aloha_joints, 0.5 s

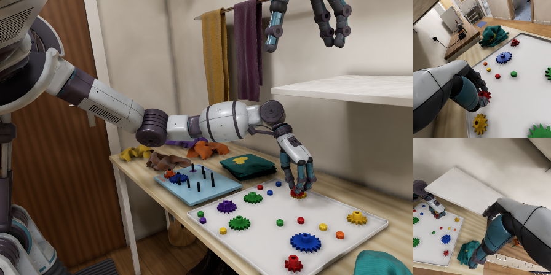R joints 127 78 -92 124 80 -80 48, 566 -353 525, 0 0 -100, 100 0 0, 119, tips 21 -14 152, 30 130 154, 6 130 155. L joints 60 12 -47 69 66 -70 -46, 755 -86 78, 1 -1 -100, -17 99 -2, 12, tips 22 -41 153, 34 -73 155, 9 -74 154. Torso joints 548. Camera 165 -845 518, 35 90 -26, 92 -38 -8
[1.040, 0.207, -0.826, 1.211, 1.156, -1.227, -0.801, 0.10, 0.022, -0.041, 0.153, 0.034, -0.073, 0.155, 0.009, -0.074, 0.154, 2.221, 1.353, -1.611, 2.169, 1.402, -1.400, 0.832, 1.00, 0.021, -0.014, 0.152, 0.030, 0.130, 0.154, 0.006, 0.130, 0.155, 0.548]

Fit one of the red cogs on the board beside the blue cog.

[0.913, 0.435, -0.777, 1.524, 1.286, -1.344, -0.879, 0.00, 0.023, -0.051, 0.150, 0.033, -0.068, 0.153, 0.009, -0.070, 0.152, 2.222, 1.352, -1.611, 2.169, 1.402, -1.403, 0.833, 1.00, 0.021, -0.014, 0.152, 0.030, 0.130, 0.154, 0.006, 0.130, 0.155, 0.548]
